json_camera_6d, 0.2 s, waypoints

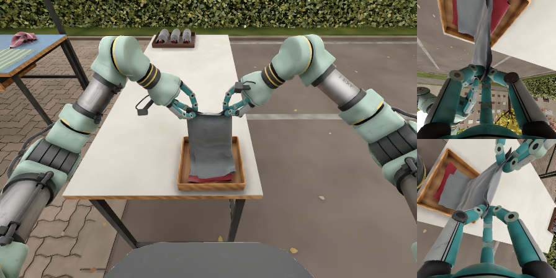R 63 -90 599, -59 40 70, 0 -87 50, 0, tips 0 -8 148, 5 6 148, -5 6 148. L -52 -88 600, 59 41 70, -70 -17 69, 0, tips 0 5 148, 11 -6 146, -5 -4 148. Base. Head 0 45. Camera 1422, 0 -70 -71
{"right": {"position": [0.063, -0.090, 0.599], "rotation": [-0.804, -0.294, -0.516, -0.003, -0.867, 0.498], "gripper": 0.000, "thumb": [0.000, -0.008, 0.148], "index": [0.005, 0.006, 0.148], "middle": [-0.005, 0.006, 0.148]}, "left": {"position": [-0.052, -0.088, 0.600], "rotation": [-0.403, 0.897, -0.181, -0.699, -0.175, 0.693], "gripper": 0.000, "thumb": [0.000, 0.005, 0.148], "index": [0.011, -0.006, 0.146], "middle": [-0.005, -0.004, 0.148]}, "base": [0.000, 0.000, 0.000], "head": [0.002, 0.784]}

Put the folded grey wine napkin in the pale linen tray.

{"right": {"position": [0.064, -0.089, 0.617], "rotation": [-0.805, -0.293, -0.516, -0.002, -0.868, 0.497], "gripper": 0.010, "thumb": [0.000, 0.010, 0.138], "index": [-0.012, -0.008, 0.134], "middle": [0.013, -0.007, 0.134]}, "left": {"position": [-0.052, -0.088, 0.617], "rotation": [-0.402, 0.898, -0.179, -0.700, -0.176, 0.692], "gripper": 0.009, "thumb": [0.000, -0.011, 0.138], "index": [-0.008, 0.004, 0.136], "middle": [0.016, 0.009, 0.133]}, "base": [0.000, 0.000, 0.000], "head": [0.003, 0.784]}
